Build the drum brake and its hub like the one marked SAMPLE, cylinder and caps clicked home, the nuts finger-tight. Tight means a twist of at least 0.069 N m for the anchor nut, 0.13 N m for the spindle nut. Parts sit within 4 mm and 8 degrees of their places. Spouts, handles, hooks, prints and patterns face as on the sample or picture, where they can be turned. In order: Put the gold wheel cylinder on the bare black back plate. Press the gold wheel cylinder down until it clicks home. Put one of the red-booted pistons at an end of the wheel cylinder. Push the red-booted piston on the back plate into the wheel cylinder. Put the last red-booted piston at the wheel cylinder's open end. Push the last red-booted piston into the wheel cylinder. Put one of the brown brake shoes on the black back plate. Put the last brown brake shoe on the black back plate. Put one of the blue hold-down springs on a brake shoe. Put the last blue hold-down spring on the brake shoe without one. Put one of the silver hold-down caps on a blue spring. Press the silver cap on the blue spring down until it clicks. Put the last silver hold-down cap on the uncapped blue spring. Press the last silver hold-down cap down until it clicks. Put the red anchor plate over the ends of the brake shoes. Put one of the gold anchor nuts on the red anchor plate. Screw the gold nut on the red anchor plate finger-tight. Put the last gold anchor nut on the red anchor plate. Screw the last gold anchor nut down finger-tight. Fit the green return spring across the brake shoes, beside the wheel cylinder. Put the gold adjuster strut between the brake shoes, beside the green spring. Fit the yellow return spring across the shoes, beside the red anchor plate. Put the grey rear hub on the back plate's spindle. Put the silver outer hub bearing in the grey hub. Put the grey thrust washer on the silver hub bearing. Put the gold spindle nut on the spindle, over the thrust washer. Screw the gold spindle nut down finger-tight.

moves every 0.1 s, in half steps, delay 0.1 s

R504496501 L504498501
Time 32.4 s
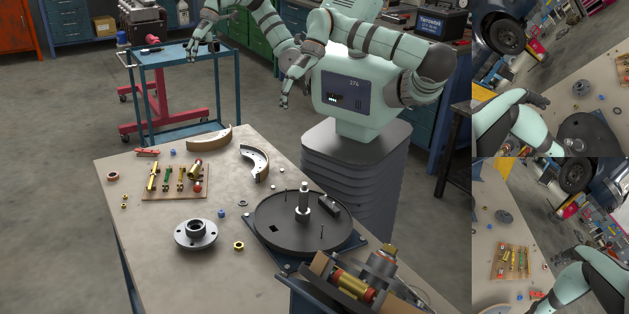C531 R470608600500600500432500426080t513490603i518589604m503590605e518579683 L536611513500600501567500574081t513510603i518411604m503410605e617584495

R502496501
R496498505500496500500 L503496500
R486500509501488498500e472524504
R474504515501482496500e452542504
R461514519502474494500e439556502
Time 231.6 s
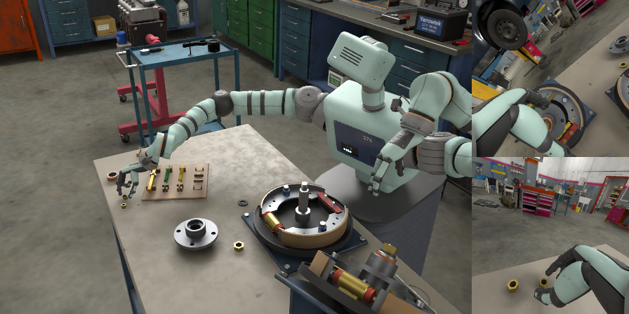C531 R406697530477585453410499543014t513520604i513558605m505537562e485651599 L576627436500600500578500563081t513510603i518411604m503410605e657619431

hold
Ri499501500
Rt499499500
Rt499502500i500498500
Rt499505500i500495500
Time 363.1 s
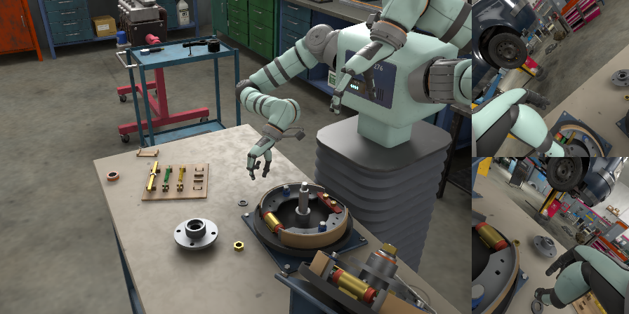C531 R510672514496597477414485451014t513521604i513558605m505536562e508643605 L554582438500600500584500554081t513510603i518411604m503410605e639570431

R404500538486514505500
R406500542484514505500
R410502547484516505500
R413504553485516506500e507480555
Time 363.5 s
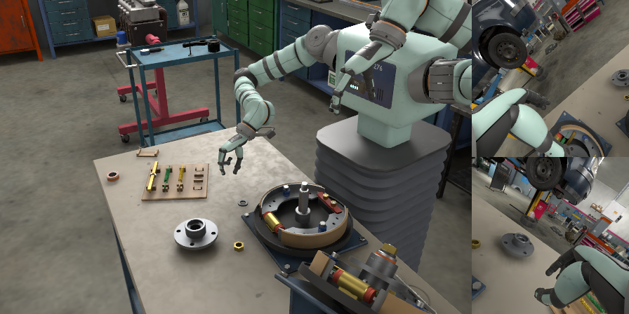C531 R488673522490594467410477462014t513521604i513558605m505536562e506638619 L554582438500600500584500554081t513510603i518411604m503410605e639570431

R415504557485516506500e507480550
R417506561484516508500e513486547
R419506562486516509500
R419508565486518509500
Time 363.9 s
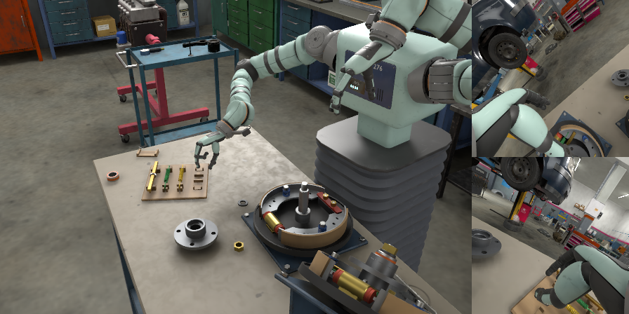C531 R469674534481589459408469476014t513521604i513558605m505536562e508633631 L554582438500600500584500554081t513510603i518411604m503410605e638570431

R419510565486518509500
R419512562486516509500e514504521
R421516556487516510500e511510508
R428526546490514510500e511524496
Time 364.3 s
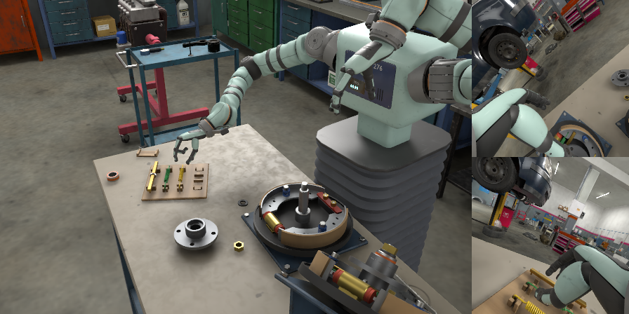C531 R450677548470583452408461491014t513521604i513558605m505536562e512633638 L554582439500600500584500554081t513510603i518411604m503410605e638570431

R440532533491512508500e510532487
R468534519
R491530506
R501516498
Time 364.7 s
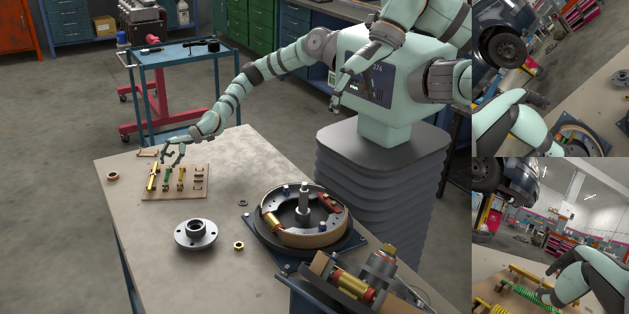C531 R439684554463579451410457499014t513521604i513558605m505536562e514638636 L554582438500600500584500554081t513510603i518411604m503410605e638570431

hold
R504498501
hold
hold
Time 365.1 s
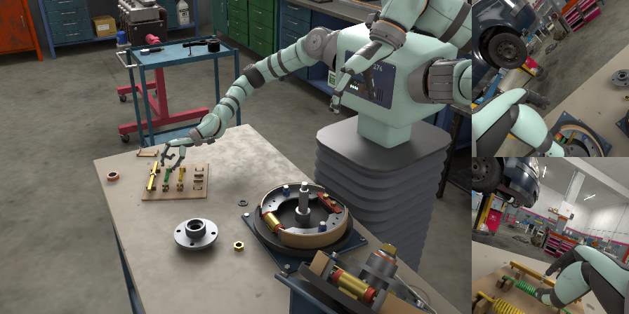C531 R439686554463579451410457499014t513521604i513558605m505536562e514640636 L554582438500600500584500554081t513510603i518411604m503410605e638570431

hold
R501496498
hold
R503496500
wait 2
R501506496t500501501i500497500
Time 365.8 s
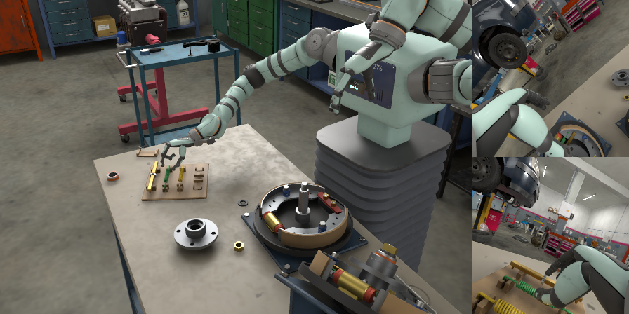C531 R439686553463579451410457499014t513521604i513558605m505536562e514640635 L554582438500600500584500554081t513510603i518411604m503410605e638570431

R499516492t501503500i501495499
R499520494501498498500t502517495i503482494m500500498
R498522499t500504499i500496499m500501500
R497520500t501512496i501489496m500500498
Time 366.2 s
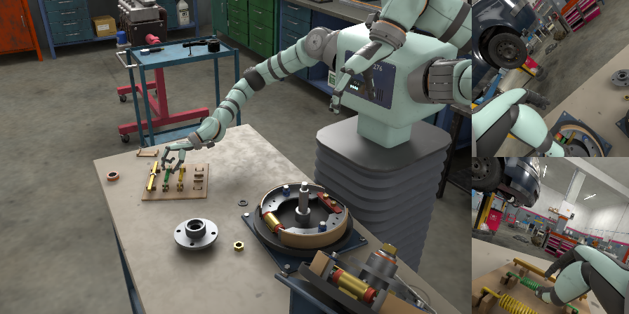C531 R439689552464579451409458499005t513526603i514551604m505536562e515642633 L554582438500600500584500554081t513510603i518411604m503410605e638570431

R494516501t499493502i498509503m500500501
Ri498509503
Rt498490503i498511503
R500502500t499495501i499507501
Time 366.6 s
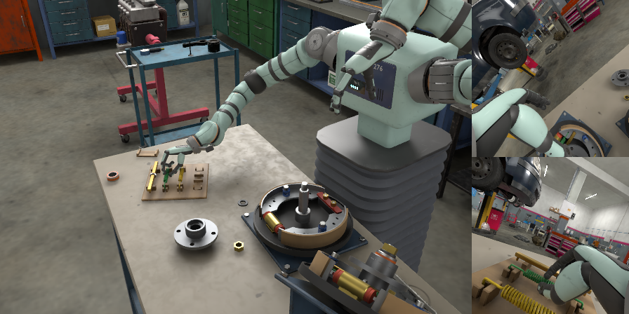C531 R438693552464579451409458498004t513527603i513552605m505536562e515644631 L555582439500600500584500554081t513510603i518411604m503410605e638570431

Rt500498500i500502500
Ri500499500
Rt500504500i500495500
Ri501494500
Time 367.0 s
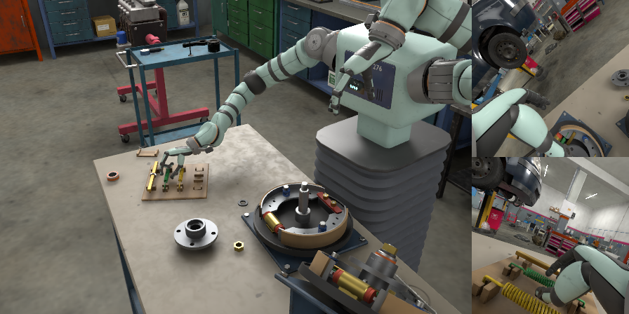C531 R437693552464579451409458498012t513522604i512557606m505536562e515645631 L554582438500600500584500554081t513510603i518411604m503410605e638570431

Ri501493500
Rt500504500i501493499
Ri500493499
Rt500502500i500499499
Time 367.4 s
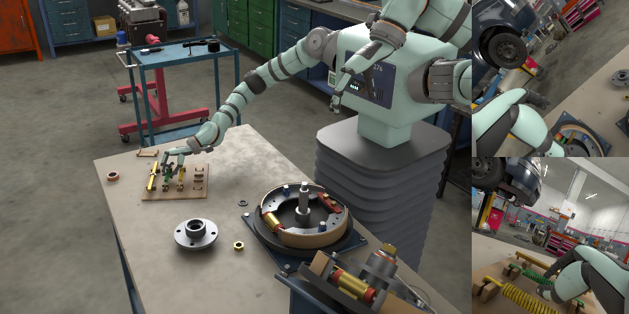C531 R438693552464579451409458498004t513526604i513550606m505536562e515644631 L554582438500600500584500554081t513510603i518411604m503410605e638570431

Rt500505499i501493498m500500499
Rt501511496i502488495m500500497
Rt502516494i503483493
Ri503484494m500500497
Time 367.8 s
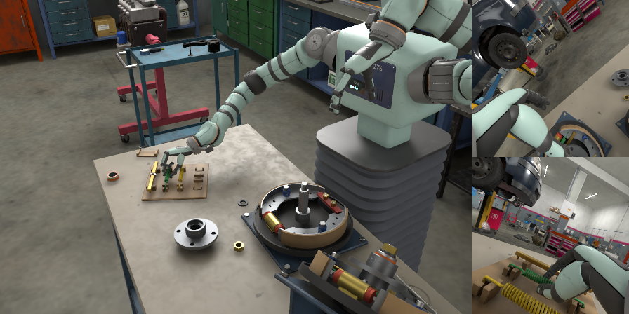C531 R438693552464579451409458498002t513528604i513549605m505537561e515644631 L554582438500600500584500554081t513510603i518411604m503410605e638570431

Rm500500497
hold
Rm500500497
R502492501
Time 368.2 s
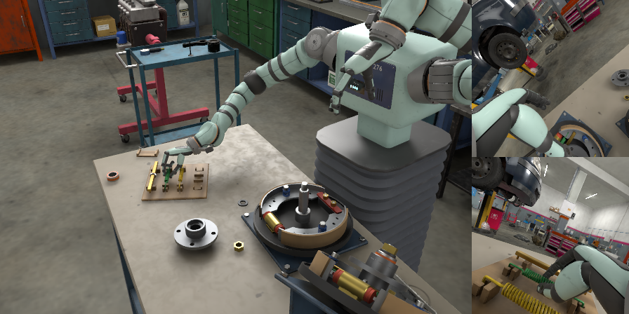C531 R438693552464579451409458498001t513528604i515548605m505537557e515645631 L554582439500600500584500554081t513510603i518411604m503410605e638570431

R504478498
R513462492m500500498e491478508
R538456473500496500500e493482510
R560458453500492500500e498494503
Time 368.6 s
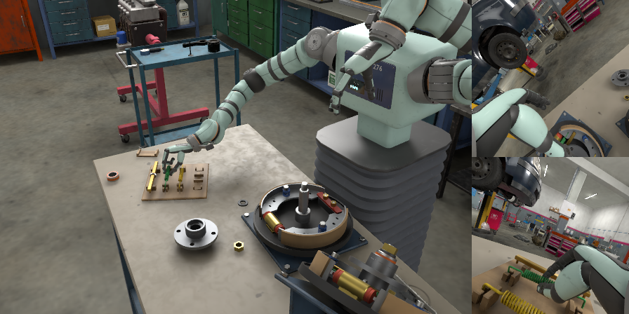C531 R439689551464579451409458498001t513528604i515548605m505537555e514642632 L554582438500600500584500554081t513510603i518411604m503410605e638570431

R574466441500490500500m500501498e499506494
R581470435499488502500e501510486
R583476432499488502500e503516480
R583476432500488500500e502520474
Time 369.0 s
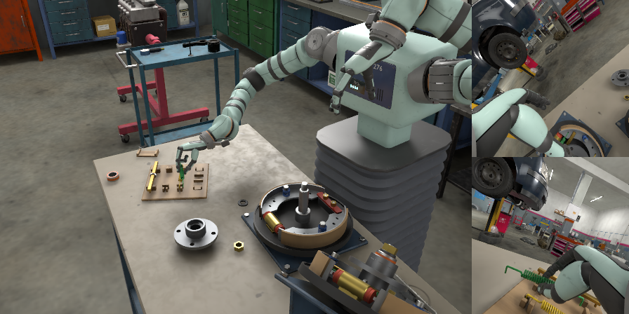C531 R454682539467579449410458492002t513528604i515548606m505538553e514643632 L554582438500600500584500554081t513510603i518411604m503410605e638570431

R583478432500488500500e501524468
R583480432500488500500e503526462
R582480434498488499500e507528458
R583480435500488500500e507528453
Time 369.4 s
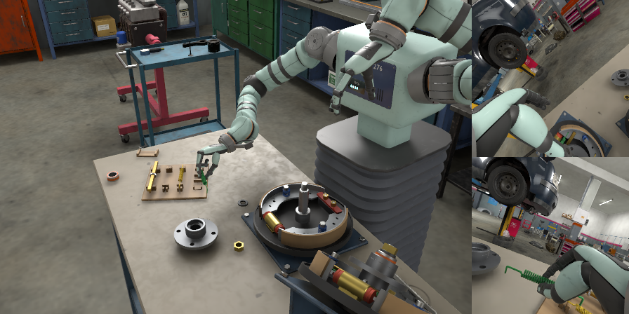C531 R472678524471579446411457484002t513528604i515548606m505538552e515648625 L554582438500600500584500554081t513510603i518411604m503410605e638570431

R585482433500488500500e509528447
R583484432498488499500e510528443
R583486432500488500500e513526440
R583486435500488500500t503515495e517526438
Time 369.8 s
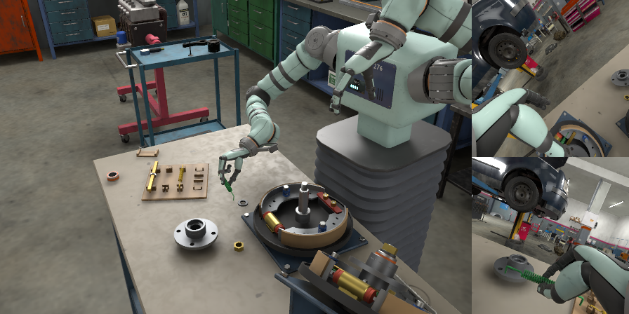C531 R491675509477579444412458477002t513528604i515548606m505538552e517654614 L554582438500600500584500554081t513510603i518411604m503410605e638570431

R583486435500488500500e521524436
R583488435500488500500e523520432
R585490433498488499500e525516429
R581496435498488499500e527514433
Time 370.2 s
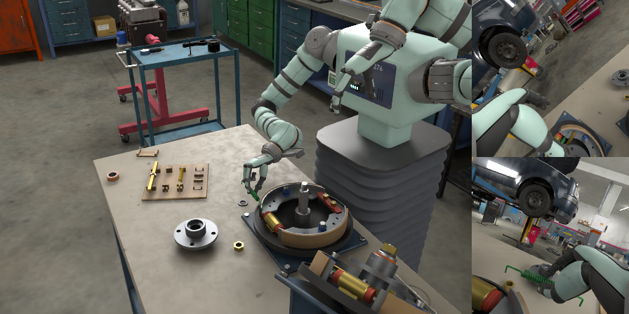C531 R509672494481579442415457469002t513528604i515548605m505538552e522660599 L554582438500600500584500554081t513510603i518411604m503410605e638570431

R573506442500490500500e527510440
R559518454500492500500
R532528477
R511528496
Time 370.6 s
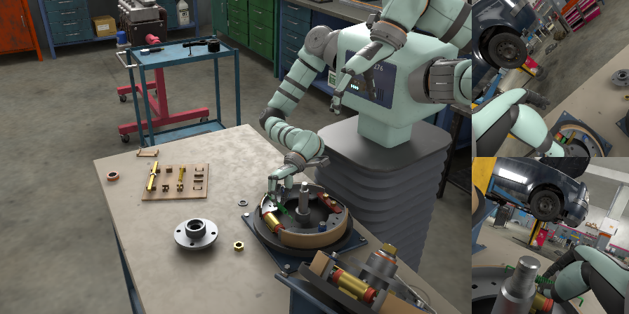C531 R525674480486579441417457463002t513528604i515548605m505538552e529662586 L554582438500600500584500554081t513510603i518411604m503410605e638570431

R502516504498498499500
hold
Rt504515495
hold
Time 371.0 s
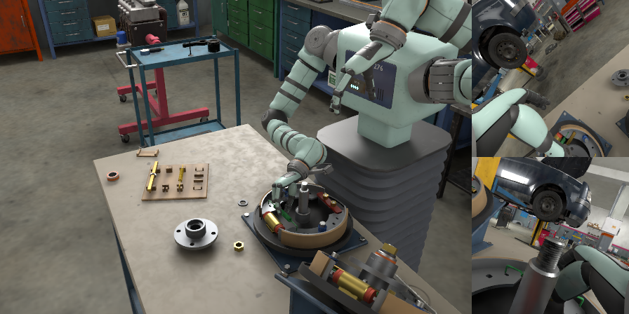C531 R526679480487579440418458462002t513528604i515548605m505538552e530663586 L554582438500600500584500554081t513510603i518411604m503410605e638570431

hold
hold
R499496504
hold
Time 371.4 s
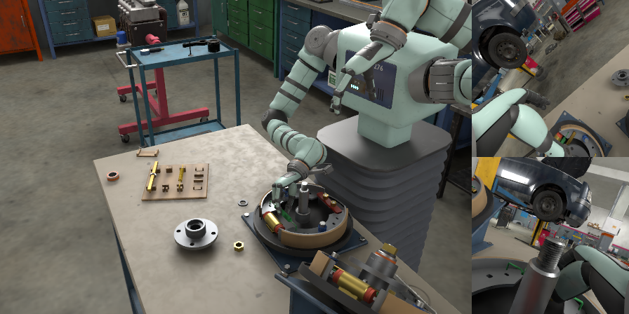C531 R526679479487579440418458462002t514528604i515548605m505538552e530663586 L554582438500600500584500554081t513510603i518411604m503410605e638570431

R499498504
hold
hold
hold
R500496503502502497500
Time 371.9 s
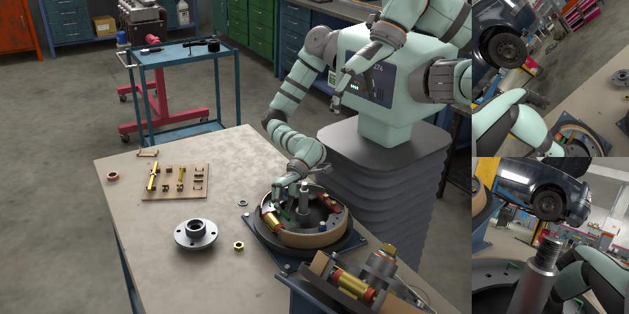C531 R526679480487579440418458462002t515528604i515548605m505538552e530663586 L554582438500600500584500554081t513510603i518411604m503410605e638570431

R499496502509504492500
R499498502508504489500
R499502502
R500506503
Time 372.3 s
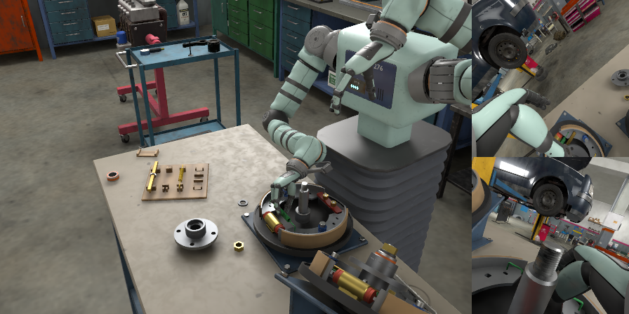C531 R526679480490582444415464462002t515528604i515548605m505538552e531663585 L554582438500600500584500554081t513510603i518411604m503410605e638570431

R500508503e494498498
R500504503
R500500503
hold
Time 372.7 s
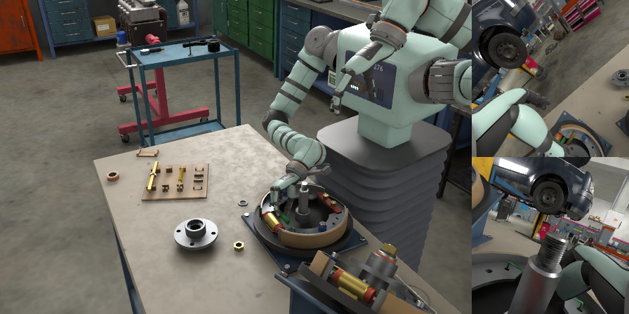C531 R526681480490583444415464462002t515528604i515548605m505538552e530663585 L554582438500600500584500554081t513510603i518411604m503410605e638570431

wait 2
R500498503
R500502503
R500504503
R500504503
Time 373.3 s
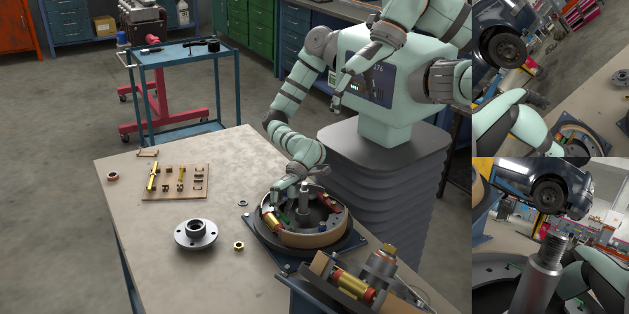C531 R526682480490583444415464462002t515528604i515548605m505538552e530664585 L554582438500600500584500554081t513510603i518411604m503410605e638570431

R499506504
R499508504
hold
R499504502
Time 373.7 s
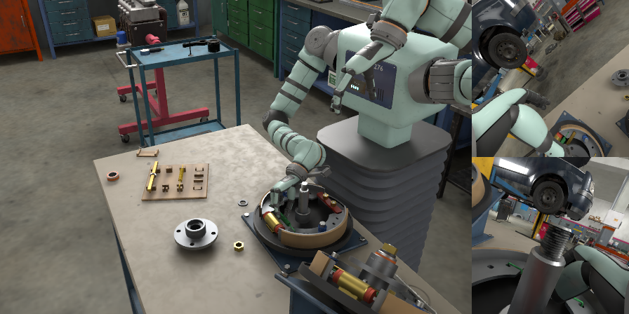C531 R526683480490582444415464462002t515528604i515547605m505538552e531664585 L555582438500600500584500554081t513510603i518411604m503410605e638570431

hold
hold
R499498502500500500500
Rt501516494
hold
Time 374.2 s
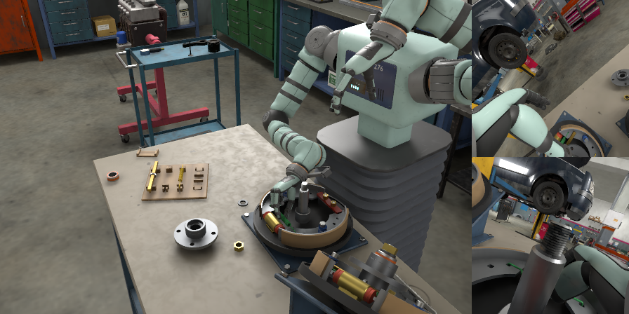C531 R526683480490582444415464462002t515527604i515547605m505538552e531664585 L554582438500600500584500554081t513510603i518411604m503410605e638570431

R500498503
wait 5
Rt501511497i500490497
Rt500503499i500498499
Rt500499500i500501500
Rt501499500i501502500
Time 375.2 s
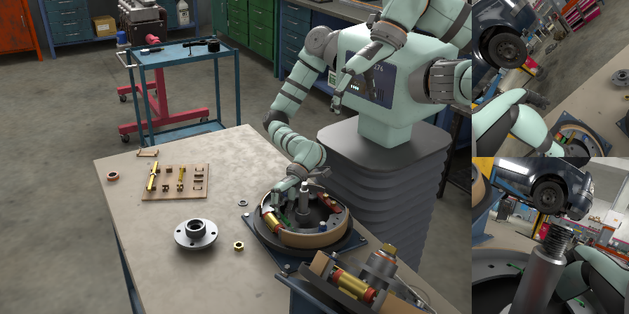C531 R526683480490582444415464462003t514527604i514548605m505538552e531664585 L554582438500600500584500554081t513510603i518411604m503410605e638570431

Rt500498500i500503500
hold
Rt500499500
Ri500504501
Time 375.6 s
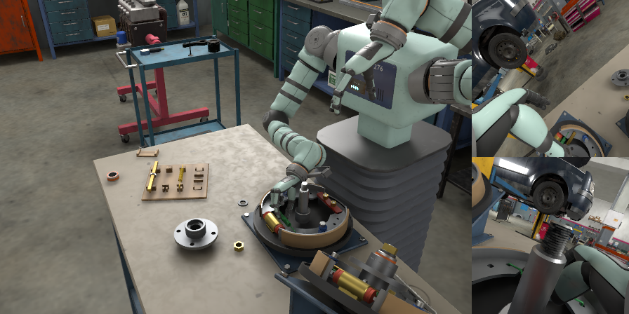C531 R526683480490582444415464462006t514524604i515548605m505538552e531664585 L554582438500600500584500554081t513510603i518411604m503410605e638570431

R502494504t501501500
R508484506t500501500i499505501
R514478508
R517484510500500500500i499502500m500499503
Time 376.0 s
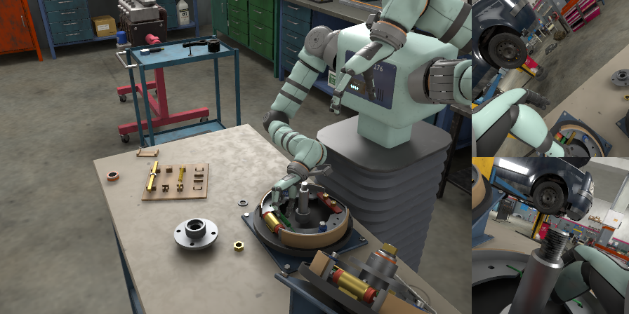C531 R527681481490582444415464462007t514525604i514552606m505538552e531664586 L554582438500600500584500554081t513510603i518411604m503410605e638570431

R516494509t499500500m500500505
R511498506i499500500m500500506
hold
Rm500501503
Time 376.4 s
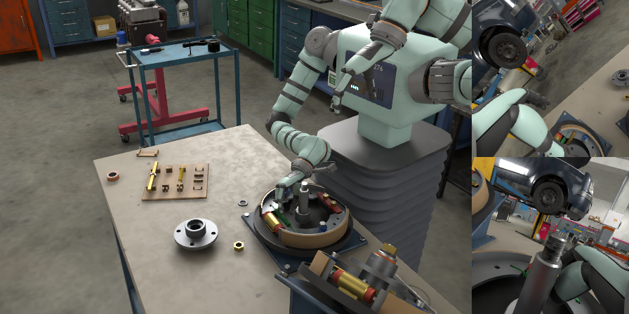C531 R530680482490582444415464462007t514525604i513553606m505537558e533665586 L554582438500600500584500554081t513510603i518411604m503410605e638570431

Rm500500502
Rt499500500m500500502
R502502501
R500506500m500500501
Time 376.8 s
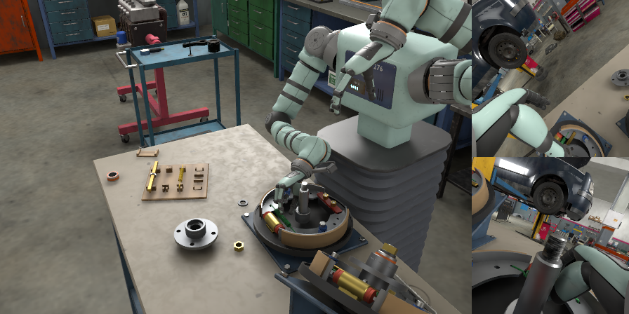C531 R530681482490582444415464462007t513525604i513553606m506537560e533665586 L554582438500600500584500554081t513510603i518411604m503410605e638570431

R499508502m500500501
R499508502
R499510502
R500508503m500499501
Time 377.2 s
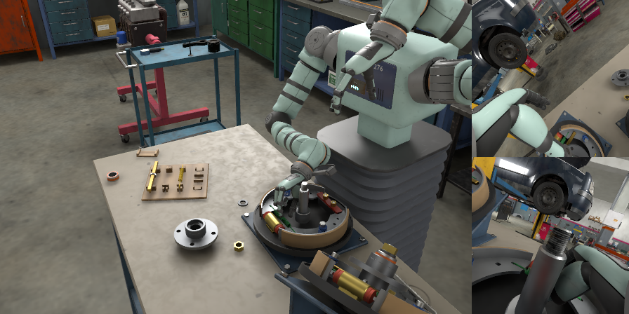C531 R529682481490582444415464462008t513525604i513555606m506537561e533666586 L554582438500600500584500554081t513510603i518411604m503410605e638570431

R500508503
Ri499497499
R499496502i499496499
hold
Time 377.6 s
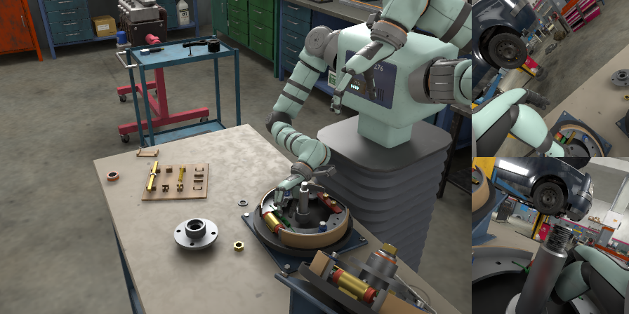C531 R529683481490582444415463462008t513525604i513556606m506536562e533666586 L555582438500600500584500554081t513510603i518411604m503410605e638570431

Ri500496499
Ri500496499
R502500504
hold
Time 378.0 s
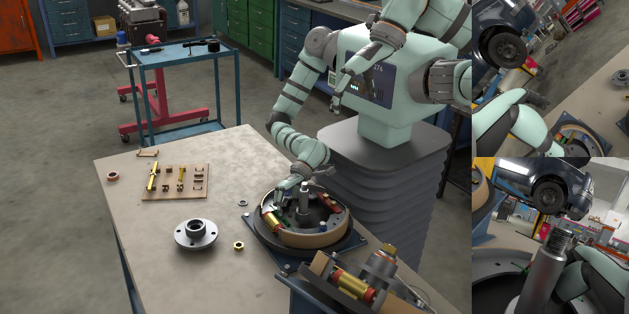C531 R529682481490582444415464462007t513525604i513554605m506536562e533666586 L554582438500600500584500554081t513510603i518411604m503410605e638570431

R502498504t500494500i500503499
R500492503i500504499
R496490499i500505499
R488488496i500504500
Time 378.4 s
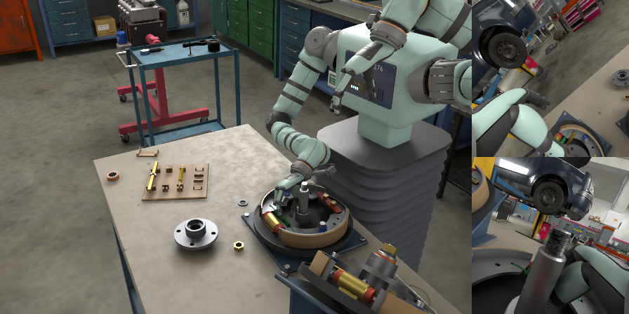C531 R529682481490582444415464462014t512520605i513557604m506536562e533666586 L554582438500600500584500554081t513510603i518411604m503410605e638570431

R485492494i500502501
R482494494
R486496495
hold
